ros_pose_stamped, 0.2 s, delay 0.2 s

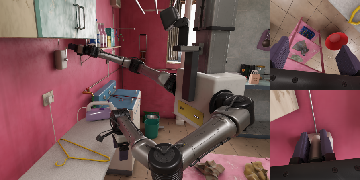R 616 -735 634, 87 -45 21, -46 -89 1, 22. L 449 -21 176, 0 0 -100, 0 -100 0, 94. Base. Camera 656 728 683, -34 -91 -26, -94 34 1
right_pose: {position: {x: 0.6164, y: -0.7349, z: 0.6343}, orientation: {x: 0.610, y: -0.144, z: 0.755, w: 0.190}}
right_gripper: {position: 0.0216}
left_pose: {position: {x: 0.4489, y: -0.0205, z: 0.1759}, orientation: {x: 1.000, y: 0.000, z: 0.000, w: 0.002}}
left_gripper: {position: 0.0940}
base: {forward: 0.0000, left: 0.0000, turn_left: 0.000}

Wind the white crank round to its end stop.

right_pose: {position: {x: 0.6542, y: -0.6635, z: 0.5568}, orientation: {x: 0.611, y: -0.150, z: 0.755, w: 0.186}}
right_gripper: {position: 0.0159}
left_pose: {position: {x: 0.4485, y: -0.0156, z: 0.1760}, orientation: {x: 1.000, y: 0.000, z: 0.000, w: 0.000}}
base: {forward: 0.0004, left: 0.0008, turn_left: 0.003}
